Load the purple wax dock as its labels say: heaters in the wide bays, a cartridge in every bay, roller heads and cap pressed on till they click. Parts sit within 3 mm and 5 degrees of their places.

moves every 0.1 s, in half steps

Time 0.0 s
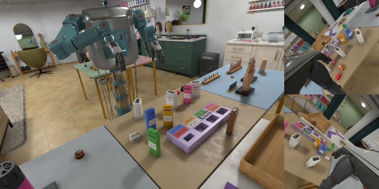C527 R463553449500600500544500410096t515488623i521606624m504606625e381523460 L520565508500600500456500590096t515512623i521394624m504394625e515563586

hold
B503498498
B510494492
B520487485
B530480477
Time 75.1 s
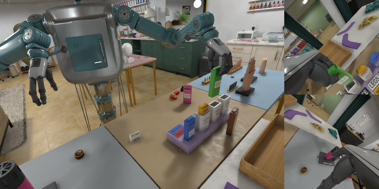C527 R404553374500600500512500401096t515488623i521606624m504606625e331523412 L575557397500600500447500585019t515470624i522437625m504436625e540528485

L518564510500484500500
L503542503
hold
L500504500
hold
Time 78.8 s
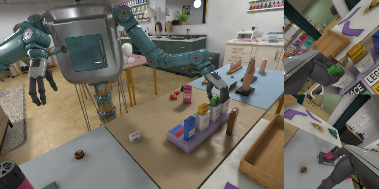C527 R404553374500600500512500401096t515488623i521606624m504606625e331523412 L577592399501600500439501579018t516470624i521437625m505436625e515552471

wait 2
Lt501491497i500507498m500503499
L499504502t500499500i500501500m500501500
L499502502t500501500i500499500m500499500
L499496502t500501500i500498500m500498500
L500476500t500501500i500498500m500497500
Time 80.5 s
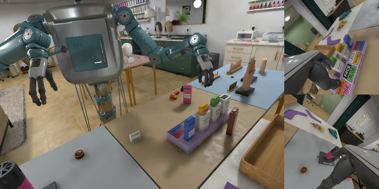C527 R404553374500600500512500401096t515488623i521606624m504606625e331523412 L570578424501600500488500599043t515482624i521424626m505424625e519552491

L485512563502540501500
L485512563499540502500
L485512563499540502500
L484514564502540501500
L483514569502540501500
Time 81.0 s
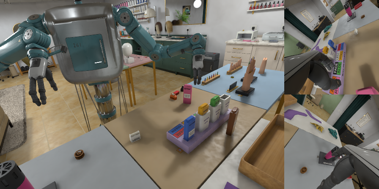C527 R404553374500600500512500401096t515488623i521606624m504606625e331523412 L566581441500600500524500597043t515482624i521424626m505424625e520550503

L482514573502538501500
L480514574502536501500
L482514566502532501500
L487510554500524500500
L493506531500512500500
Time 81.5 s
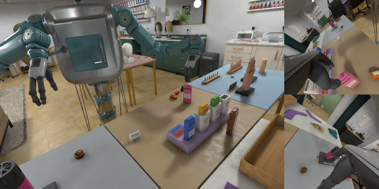C527 R404553374500600500512500401096t515488623i521606624m504606625e331523412 L562584457500600499549501587043t515482624i521424626m505424625e519548513

L496502512
hold
hold
hold
L501520498t500499500i500502500m500501501
L501540498500498500500t500494499i500504499m500501500
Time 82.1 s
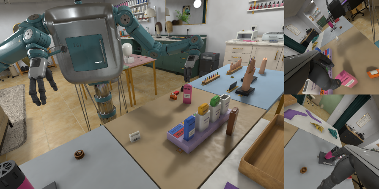C527 R404553374500600500512500401096t515488623i521606624m504606625e331523412 L562585458500600500550500587043t515482624i521424626m505424625e518548513

L500554497t500497500i500503500
L498558499t500497500i500502500m500501500
L500552500t500492499i500505499m500503499
L500542500t500501500i500501500m499500500
L500524500t500494499i500505499m500502499
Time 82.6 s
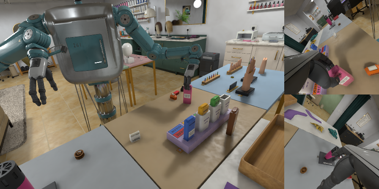C527 R404553374500600500512500401096t515488623i521606624m504606625e331523412 L562599457500600500549500587032t515475624i521430625m504427625e516550512

Lt500503501i500498501m500501501
hold
hold
hold
Lt500495500i500506500m500505500
hold
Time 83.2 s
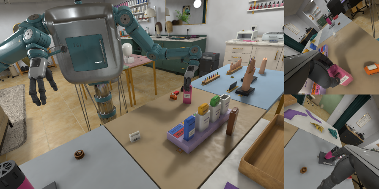C527 R404553374500600500512500401096t515488623i521606624m504606625e331523412 L562600457500600500549500587030t515475625i521431626m504430626e516550511

Lt500494500i500506500m500506500
Lt500495500i500507500m500506500
Lt500496500i500506500m500506500
Lt500501500i500502500m500506500
Lt500493498i500504498m500501499
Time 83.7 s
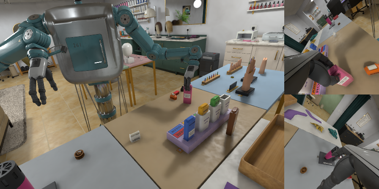C527 R404553374500600500512500401096t515488623i521606624m504606625e331523412 L562600457500600500549500587021t515473625i521437626m504437626e516550511

Lt501486496i500508497m500502498
Lt501480494i499511496m500503497
Lm500505498
L500488500500498500500m500506498
L501468498500494500500t502483495i500512496e497502500
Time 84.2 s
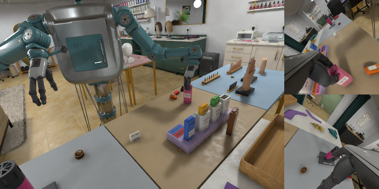C527 R404553374500600500512500401096t515488623i521606624m504606625e331523412 L562598457500600500548500588019t515470624i521437625m504436625e516550512

L506444492500486500500
L515426479500474500500
L525422466500466500500
L533430457500464500500
L538444454500462500500
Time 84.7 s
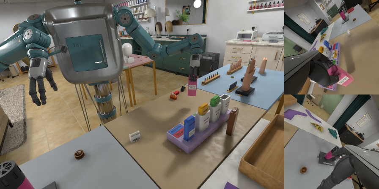C527 R404553374500600500512500401096t515488623i521606624m504606625e331523412 L568581450500600500524500597019t515471624i522438625m504436625e518550509

L539454452500462500500
L539462449500462500500
L539466449500462500500
L539470449500462500500
L539470449500462500500
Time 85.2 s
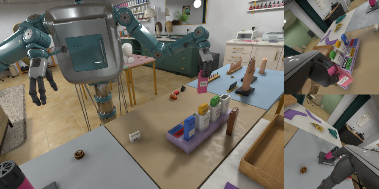C527 R404553374500600500512500401096t515488623i521606624m504606625e331523412 L578572437499600500490500599019t515471624i522438625m504436625e524547501

L540468448498462499500
L540468448498462499500
L541468446500462500500
L544466443501462498500t503482495e522480445
L548472438500462497500
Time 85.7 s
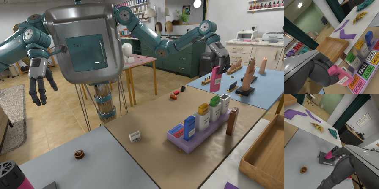C527 R404553374500600500512500401096t515488623i521606624m504606625e331523412 L589563423499600501456499590019t515470624i522437625m504436625e530543489

L552484434498464499500
L543502445498472499500
L525522469500482500500
L507528488500490500500
L500518497
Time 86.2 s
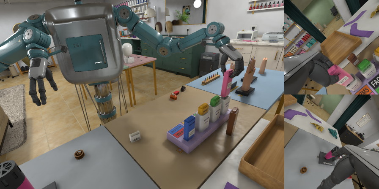C527 R404553374500600500512500401096t515488623i521606624m504606625e331523411 L596566413499600500440499580019t516470624i522437625m504436625e532538478

hold
hold
hold
L499502502498500499500
L497504500498498499500
L497508500
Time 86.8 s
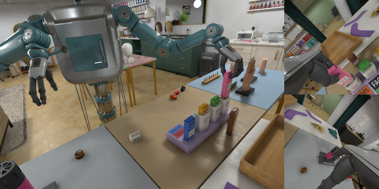C527 R404553374500600500512500401096t515488623i521606624m504606625e331523412 L596567413500600499440501580019t516470624i522437625m504436625e531540478

L500510500
L500516500
L500524500
L500534500
L500546500
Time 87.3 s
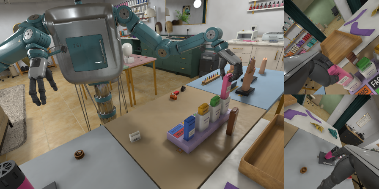C527 R404553374500600500512500401096t515488623i521606624m504606625e331523412 L596572413500600499439501580018t516470624i522437625m504436625e530541479

L500560500
L499572502
L499576502
L500572500
L500556500
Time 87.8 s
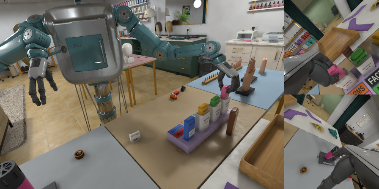C527 R404553374500600500512500401096t515488623i521606624m504606625e331523412 L596588413500600499439501580018t516470624i522437625m504437625e527544478

L500536500
L500520500
L500510500
L499508502
hold
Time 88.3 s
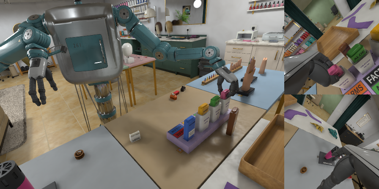C527 R404553374500600500512500401096t515488623i521606624m504606625e331523412 L596592413500600499439501580018t516470624i522437625m504437625e527544477

hold
Lt501491498i499506499m500503499
L500506500t499500500i500501500m500501500
L500502500t500501500i500499500m500499500
L499496502t500501500i500498500m500498500
L499478502t500501500i500498500m500497500
L500454503t500502500i500497500m500497500
L497430516500498500500t500508500i500492500m500492500
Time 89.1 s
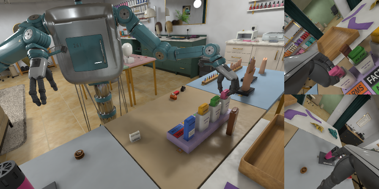C527 R404553374500600500512500401096t515488623i521606624m504606625e331523411 L596588413500600499439501580024t516473625i521434626m504433625e527544478

L491424534t500510500i500490500m500490500
L479454563500496500500
L472496588500494500500
L468526603500492503500e450540573
L469536604500492503500
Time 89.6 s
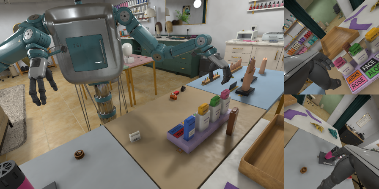C527 R404553374500600500512500401096t515488623i521606624m504606625e331523412 L591580431500600499436501577044t515483625i522424626m504423625e522550493

L469540601502492501500
L469540601503490500500
L469538601500490500500
L469538601500490500500
L470540600502492501500
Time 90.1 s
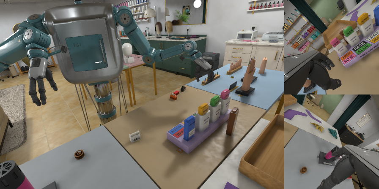C527 R404553374500600500512500401096t515488623i521606624m504606625e331523412 L583590457500600499430501571044t515483625i522424626m504423625e506556511

L469540598502492501500
L470538600500490500500
L469538601500490500500e436502543
L469538601502492501500e441498540
L467540600502492501500
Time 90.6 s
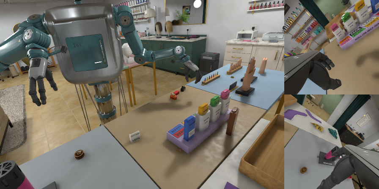C527 R404553374500600500512500401096t515488623i521606624m504606625e331523412 L575600483500600499424500565044t515483625i522424626m504423625e490557524

L469540598502492501500
L470536594500494500500
L476530576500496500500
L484522557
L492512529
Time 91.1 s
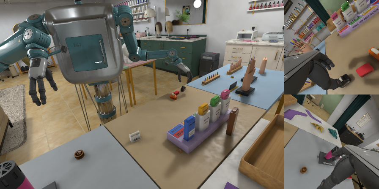C527 R404553374500600500512500401096t515488623i521606624m504606625e331523412 L568608505500600499421500562044t515483625i522424626m504423625e480554532

L497504510
L500500500500498500500
L500500500
hold
L500510500t500497500i500502500m500501500
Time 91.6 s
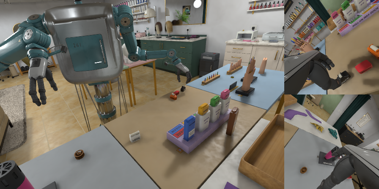C527 R404553374500600500512500401096t515488623i521606624m504606625e331523412 L567609506500600500421500561044t515483625i522424626m504423625e480553532

L500528497t500492499i499505499m500502499
L498544496t500497500i500503500m500503500
L500554497t500496499i500504499
L498554499t500501500i500499500m500502500e506512479
L500546500i500499500m500501500e505512481
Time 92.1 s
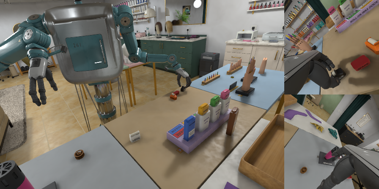C527 R404553374500600500512500401096t515488623i521606624m504606625e331523412 L567619506500600499421500561035t516477624i521429625m504426625e481555529

L500532500
hold
hold
hold
Lt500496500i500505500m500505500
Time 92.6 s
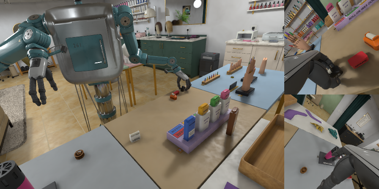C527 R404553374500600500512500401096t515488623i521606624m504606625e331523412 L567623506500600500421500561036t515478624i521427625m504427625e481557527

hold
Lt500496500i500505500m500505500
Lt500496500i500505500m500505500
Li500505500m500505500
Lt499496500i500505500m500505500
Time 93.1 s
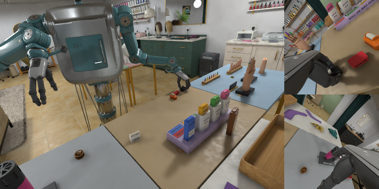C527 R404553374500600500512500401096t515488623i521606624m504606625e331523412 L567623506500600500421500561022t516473624i521435626m504435625e481557527

Lt499496500i500505500m500505500
Lt500496499i500503499m500502499
Lt502484495i499510496m500505497
Lt503473490i499516493m500508496
L501490496500502500500t503470488i499519493m500509496
